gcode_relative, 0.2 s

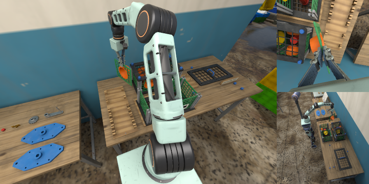R 641 -6 357, 1 0 -100, -43 90 -1, 4. Base. Head -20 50. Camera -8 109 819, 60 -22 -77, -34 -94 0

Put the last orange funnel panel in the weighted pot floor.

G91 G1 X-20.2 Y-29.6 Z14.9 A-0.1 B0.1 C-18.5 S0.0
